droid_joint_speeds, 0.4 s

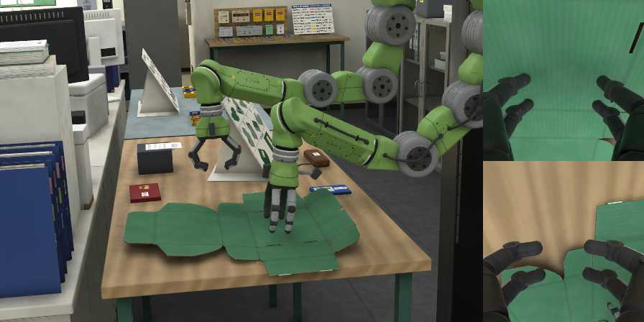R joints 11 14 64 28 132 138 -38, 586 -282 90, -2 8 -100, -91 41 5, 44, tips 18 -30 130, 18 30 131, -18 30 130, -18 -30 131. L joints -21 17 19 80 127 138 39, 556 20 34, 14 -5 -99, 32 95 0, 81, tips 18 48 147, 18 -49 147, -18 -48 147, -18 48 147. Torso joints 669. Base. Camera 1264 1433 605, -39 -88 -26, -91 41 -4

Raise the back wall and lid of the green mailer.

[0.07, 0.84, -0.87, -0.29, 0.04, -0.12, 0.63, 0.65, 0.000, 0.000, 0.000, 0.000, 0.000, 0.000, 0.000, 0.000, 0.000, 0.000, 0.000, 0.000, -0.15, -0.59, -0.08, 0.85, 0.39, -0.72, 0.61, 0.37, 0.000, 0.000, 0.000, 0.000, 0.000, 0.000, 0.000, 0.000, 0.000, 0.000, 0.000, 0.000, 0.001, 0.000, 0.000, 0.000]
